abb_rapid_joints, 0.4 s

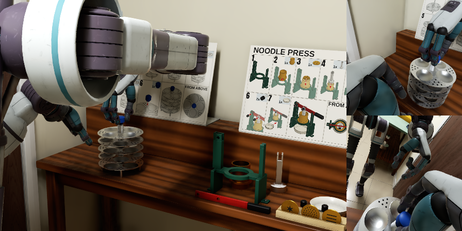R joints 91 11 -88 52 119 -96 -107, 733 33 197, 0 0 -100, -85 53 0, 27, tips 22 34 153, 34 80 155, 9 82 155. L joints 19 25 -29 135 -1 -90 86, 554 79 169, 33 -46 -82, -81 -59 0, 18, tips 21 -31 153, 23 -85 155, 9 -54 92. Torso joints 557. Base. Camera -841 -627 625, 93 28 -24, 29 -96 1
T_ROB_R: MoveAbsJ [91.0,11.3,-88.0,51.8,118.6,-96.1,-107.0], vmax, fine, tool0;
T_ROB_R: g_MoveTo 26.9;
T_ROB_R: Set_thumb [21.8,33.9,153.2];
T_ROB_R: Set_index [34.0,79.9,155.0];
T_ROB_R: Set_middle [9.0,82.4,154.7];
T_ROB_L: MoveAbsJ [19.3,24.7,-29.1,135.2,-0.6,-89.6,85.9], vmax, fine, tool0;
T_ROB_L: g_MoveTo 18.2;
T_ROB_L: Set_thumb [21.3,-31.0,153.2];
T_ROB_L: Set_index [22.5,-85.4,155.1];
T_ROB_L: Set_middle [8.8,-53.9,92.5];
Set_torso [557.3];
Set_base [0.0,0.0,0.0];

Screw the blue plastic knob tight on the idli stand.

T_ROB_R: MoveAbsJ [90.5,21.6,-88.1,67.2,118.3,-73.2,-74.7], vmax, fine, tool0;
T_ROB_R: g_MoveTo 8.2;
T_ROB_R: Set_thumb [22.5,48.5,149.2];
T_ROB_R: Set_index [33.0,70.6,151.9];
T_ROB_R: Set_middle [9.0,74.1,151.5];
T_ROB_L: MoveAbsJ [19.5,24.7,-29.1,135.4,-0.6,-89.8,85.9], vmax, fine, tool0;
T_ROB_L: g_MoveTo 17.9;
T_ROB_L: Set_thumb [21.2,-30.9,153.4];
T_ROB_L: Set_index [23.0,-85.7,154.5];
T_ROB_L: Set_middle [8.8,-53.8,92.6];
Set_torso [556.4];
Set_base [0.1,0.2,0.0];
